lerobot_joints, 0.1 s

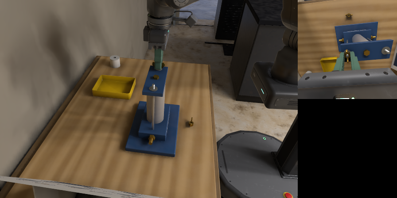R joints -30 43 60 0 77 36, 611 247 1041, 0 0 -100, 9 100 0, 16. Torso joints 464. Base. Camera 592 883 1408, 6 -78 -62, -100 -8 0
{"j1.pos": -30.4, "j2.pos": 43.0, "j3.pos": 59.5, "j4.pos": -0.2, "j5.pos": 77.3, "j6.pos": 35.9, "grip.pos": 14, "t1.pos": 463.8, "forward.pos": 0.0, "left.pos": 0.0, "turn_left.pos": 0.0}

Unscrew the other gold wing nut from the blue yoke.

{"j1.pos": -30.4, "j2.pos": 43.0, "j3.pos": 59.5, "j4.pos": -0.2, "j5.pos": 77.4, "j6.pos": 35.9, "grip.pos": 51, "t1.pos": 463.8, "forward.pos": -0.1, "left.pos": -0.2, "turn_left.pos": 0.0}
